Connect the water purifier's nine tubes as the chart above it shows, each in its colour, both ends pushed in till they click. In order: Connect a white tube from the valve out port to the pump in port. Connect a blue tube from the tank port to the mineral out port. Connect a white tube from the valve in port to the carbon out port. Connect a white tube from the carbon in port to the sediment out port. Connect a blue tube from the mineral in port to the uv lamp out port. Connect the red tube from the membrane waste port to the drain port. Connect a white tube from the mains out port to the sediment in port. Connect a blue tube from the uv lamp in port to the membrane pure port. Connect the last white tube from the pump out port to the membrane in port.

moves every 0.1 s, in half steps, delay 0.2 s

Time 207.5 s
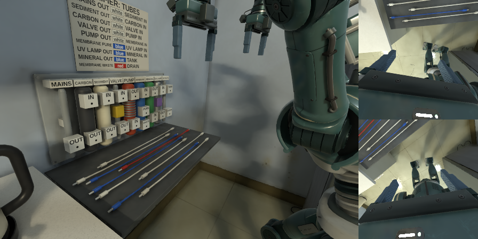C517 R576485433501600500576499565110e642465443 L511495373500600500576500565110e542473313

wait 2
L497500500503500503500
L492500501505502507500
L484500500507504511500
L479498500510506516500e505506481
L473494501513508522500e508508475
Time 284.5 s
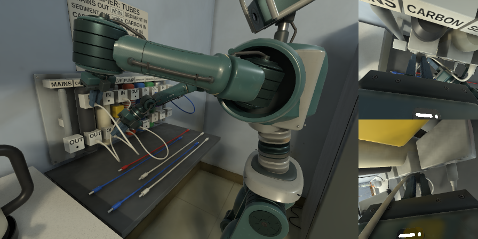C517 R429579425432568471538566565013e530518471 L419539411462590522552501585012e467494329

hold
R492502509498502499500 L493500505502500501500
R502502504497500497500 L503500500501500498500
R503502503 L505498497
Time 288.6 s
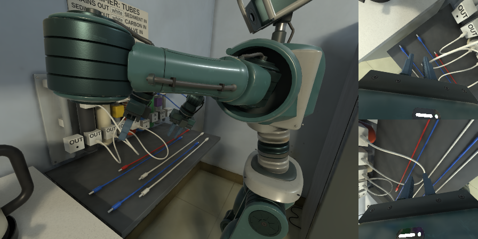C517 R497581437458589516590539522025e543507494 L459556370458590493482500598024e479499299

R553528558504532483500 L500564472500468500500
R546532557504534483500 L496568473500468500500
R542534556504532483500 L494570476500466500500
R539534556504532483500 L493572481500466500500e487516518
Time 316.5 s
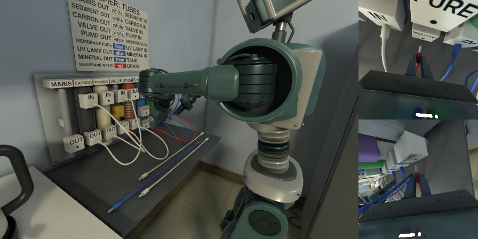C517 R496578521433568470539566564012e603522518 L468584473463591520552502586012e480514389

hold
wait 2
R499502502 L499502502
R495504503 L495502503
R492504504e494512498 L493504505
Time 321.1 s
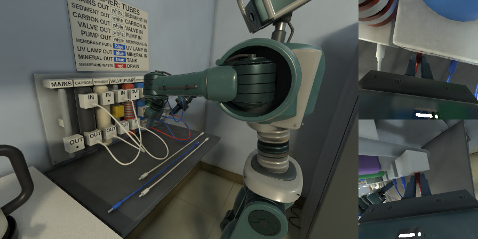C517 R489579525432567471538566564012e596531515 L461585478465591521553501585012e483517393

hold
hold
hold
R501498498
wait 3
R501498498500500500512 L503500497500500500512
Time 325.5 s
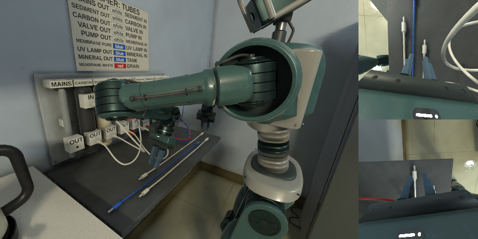C517 R545596503506593536593507465024e609532515 L479595393473591468425501566024e466521345

R487512510502514491500 L475512495500484500500
R485506511501508496500 L482508503
R489502507 L488504505502498501500
hold
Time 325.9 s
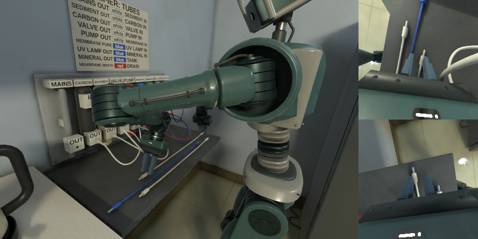C517 R544600504521591536587500450024e601537513 L474599389479591463414501551024e466523341

L499498502
hold
hold
hold
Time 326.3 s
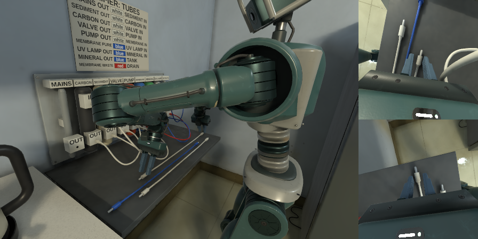C517 R542600505522591536586500449024e600538513 L472600390479591464414500550024e466523341

R499502502 L500502503
L499504507500502500500
R499504502 L498504509499504502500
R497506503 L498504509499506502500
R497506503 L498506509
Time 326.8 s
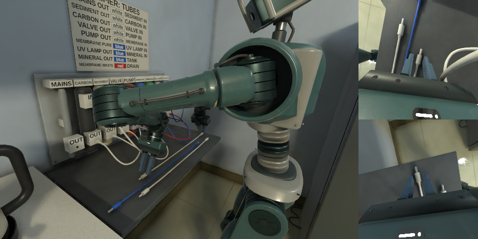C517 R542600506521591536586500449024e600538513 L472600391479591464414500551024e466523342

R499506502 L498508506498504499500
R500508500 L500508503
R500510500 L502508501
R498510499 L500510500
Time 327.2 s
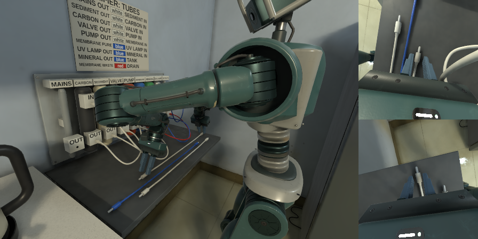C517 R542602506522591536586500449024e599538513 L471602392477590464416500554024e466523344

R498508499 L500510500
R500508500 L500508500
R502508501 L500506500
R500508500 L500506500
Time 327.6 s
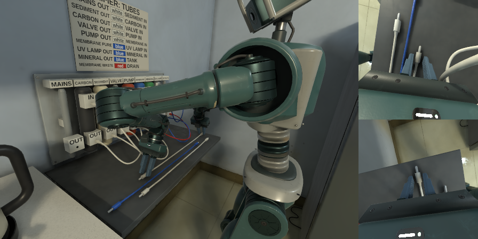C517 R541604506521591536586500449024e599539512 L472604392477590464416501554024e467525344

R500506500 L500506500
R500504500 L500506500
hold
R500504500501500498476 L500502500500500500476
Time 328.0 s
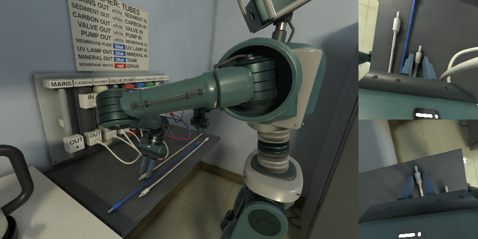C517 R541605506521591536586500449024e599539512 L472605392477590464416500554024e467525345

hold
L500502500
R503504500
hold
hold
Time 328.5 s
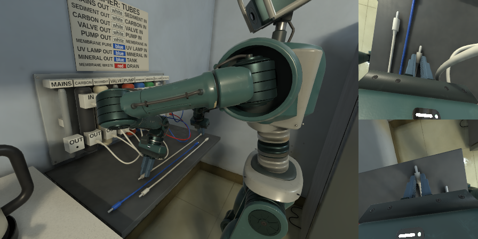C517 R541605506522591536586500449013e598539512 L471605393477590464416500554013e467525345

hold
hold
R502496501 L503494500
R503486500 L503484500
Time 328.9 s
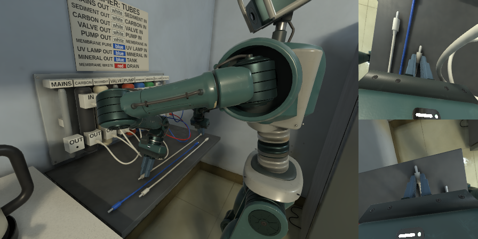C517 R541605506522591536586500449012e598539512 L471605393477590464416500554012e467525345

R501466498499498502500 L503466500
R504452495499496502500 L507450495502504501500
R506438492500492503500 L515436492503510500500
R507428488499486504500 L520430488501514498500
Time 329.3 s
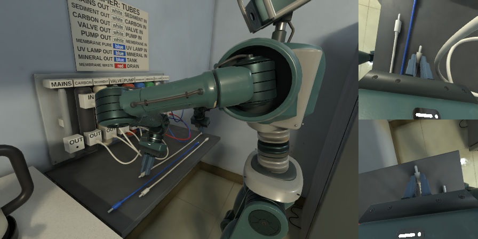C517 R542602506521591536586500449012e599538513 L472601393477590464416500554012e466524344

R504424480498478506500 L517430489503522500500
R497424476498472509500 L513432488503528500500
R488426471498468509500 L503438490504532501500
R479428469497466510500 L495442493504534501500
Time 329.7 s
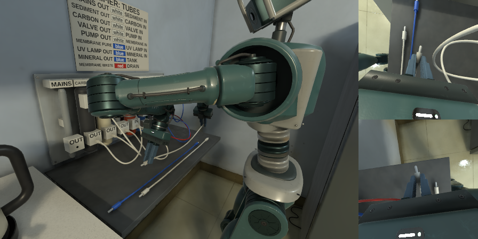C517 R543587503514592537591503459012e603532515 L475587390473591469423499563012e465516339

R475430468497466510500 L494444495504534501500
R473430467497466510500 L494446495504534501500
R470436461497466510500 L492450494504534501500
R465442452497468510500e468470507 L489458491504532501500
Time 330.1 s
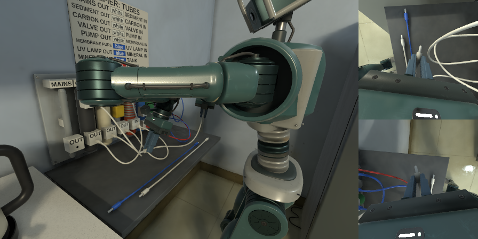C517 R539570496497593537598510483012e604526517 L475573388466592480441496581012e465508331

R456452437497470510500e445458506 L488468487504530501500
R449460423498474509500e424454504 L486478483504528501500
R446468415498476509500e410454495 L486486480503524500500
R441472411496476507500e402456483 L484490479503522500500
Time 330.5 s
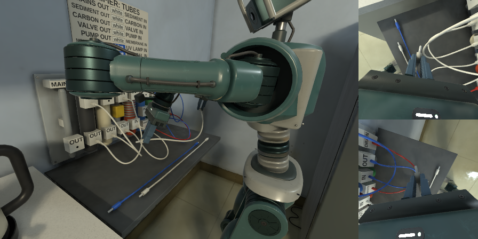C517 R532558486481593532598517507012e596520518 L473564386461592492463492593012e468503320

R441474408496476507500e401464474 L484492479506524500500
R441474406496476507500e404460468 L485492477506524500500
R442474407498476509500 L485492477504524501500
R441472408498476509500e415468455 L484492479504524501500
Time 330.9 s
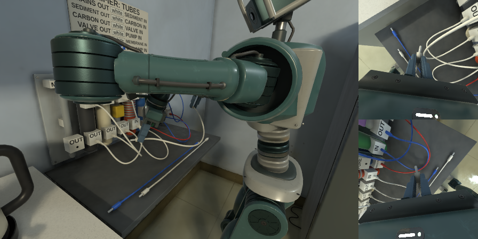C517 R519551466471592527594523525012e575511515 L470561382460592502481490598012e473502308

R439474412496476507500 L481494479504524501500
R436476412496476507500 L479498482504524501500
R430478415498476509500 L473504485503524500500
R424480420498476509500 L468510489503524500500
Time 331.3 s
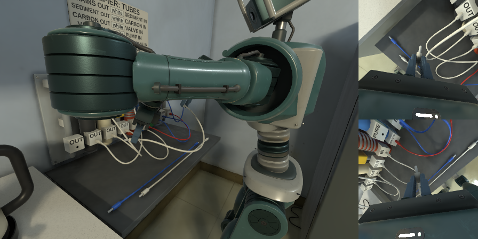C517 R506545446462590519587528541012e556504505 L466559377461591512499487599012e481503295

R421482426498476509500 L462516492504522501500
R418482426497474510500 L458516494504522501500
R417484428497474510500 L458516494504524501500
R417484430498476509500 L460518495504524501500
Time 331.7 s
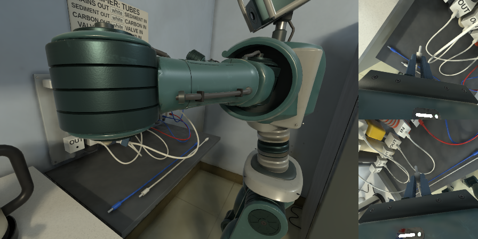C517 R490541429454588511576533555012e542501493 L459561374464591521517485597012e488505288

R418484433498476509500 L459520496504524501500
R417486443498478509500 L455520501503522503500
R418490467496480507500 L448522511502520501500
R419494494498484506500 L441524523503516500500
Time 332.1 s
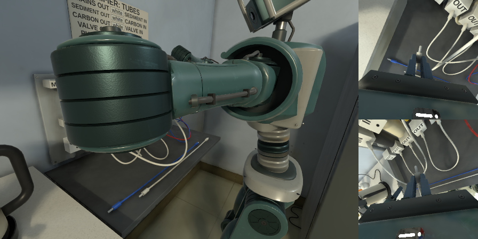C517 R473538413448585500563538568012e533500480 L450565373468590529534482592012e490506285

R418498523498488506500 L431528536503512500500
R420502539498490506500e502506501 L424530543502510501500e451498555
R423504548499490504500e497516495 L426528545502508501500
R430506549500494503500 L431522541502506501500e457506560
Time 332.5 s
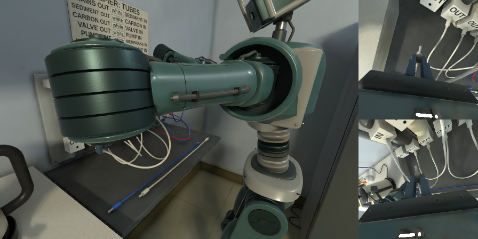C517 R455536409445583492552542574012e530501474 L437571378472590535546480587012e484507292

R442506538499496502500 L443516533502504501500e466498550
R454504529 L456510528e476496540
R472506521 L472508518e485504527
R484502513 L483502511e491502516
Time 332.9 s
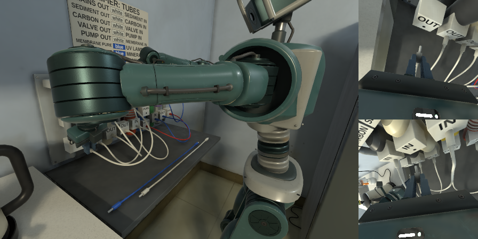C517 R440537418444582488547543577012e529503471 L422576387474589537550480584012e475507304

R492502506 L492500504e496502507
hold
hold
hold
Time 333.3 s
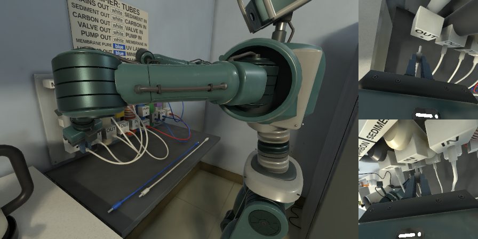C517 R435538421444582488547544577012e528504469 L418577390473589537550480584012e473508308

hold
L499502502
R497500503 L495502503
R495502503 L490504505
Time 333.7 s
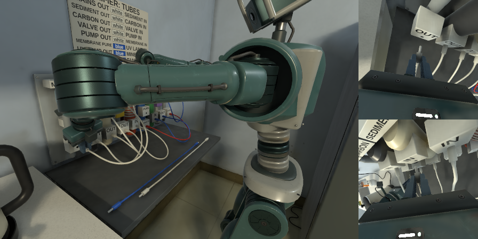C517 R435538421444582488547544577012e528504469 L418577390473589537550480584012e473508308

R496504502 L490504505
R496504502 L490504505
R496504505 L490504505
R496504505 L490504505
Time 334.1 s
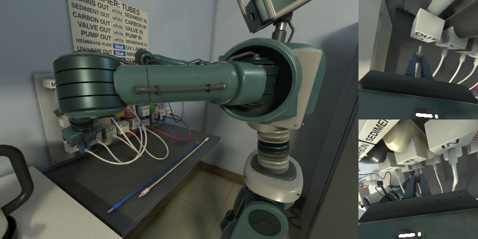C517 R434538422444582488547544577012e528504469 L416578391474589537550480584012e472508310

R496504502 L490504505
R496502502 L490504505
R493500505 L490502505
R492500506 L492500506
